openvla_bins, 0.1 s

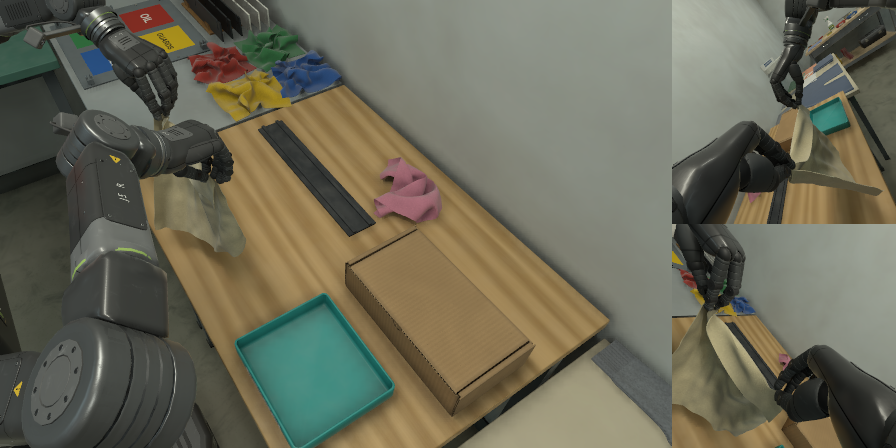R -204 -77 798, 13 48 87, 52 -78 35, 0, tips 16 44 123, 22 57 125, 4 56 125, -13 52 122, -28 53 110. L -313 -198 901, 28 77 58, -75 -21 63, 0, tips 13 -48 123, 22 -51 126, 5 -53 127, -13 -47 122, -27 -49 109. Base. Camera 841, 0 -65 -76

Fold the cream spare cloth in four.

128 128 128 128 128 128 0 128 128 128 128 128 128 128 128 128 128 128 128 128 128 128 128 128 128 128 128 128 0 128 128 128 128 128 128 128 128 128 128 128 128 128 128 128 128 128 128
